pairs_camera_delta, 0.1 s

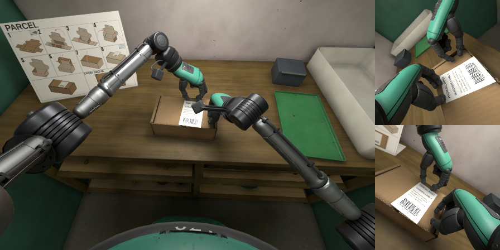R 78 -26 567, -18 48 86, -1 -87 49, 4, tips 15 33 124, 16 61 125, 6 44 74, -10 41 66, -21 39 59. L 18 -102 617, 3 57 82, -100 -4 7, 22, tips 16 -29 124, 23 -66 126, 6 -66 125, -10 -40 66, -21 -39 60. Base. Head 3 50. Camera 540, 0 -58 -81

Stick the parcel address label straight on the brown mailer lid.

R: position x=+1 y=+5 z=+8 rotation rx=-0.1 ry=+0.2 rz=+0.0 grip=+4 thumb thumb_x=-1 thumb_y=-4 thumb_z=+1 index index_x=+0 index_y=+0 index_z=+0 middle middle_x=+0 middle_y=+0 middle_z=+0 ring ring_x=+0 ring_y=+0 ring_z=-1 little little_x=+0 little_y=+1 little_z=-1 | L: position x=-14 y=-5 z=-10 rotation rx=-0.1 ry=+0.2 rz=-0.1 grip=+1 thumb thumb_x=-4 thumb_y=+0 thumb_z=+0 index index_x=+0 index_y=+0 index_z=+0 middle middle_x=+0 middle_y=+0 middle_z=+0 little little_x=+0 little_y=+0 little_z=+0 | base forward=+0 left=+0 turn_left=+0.0
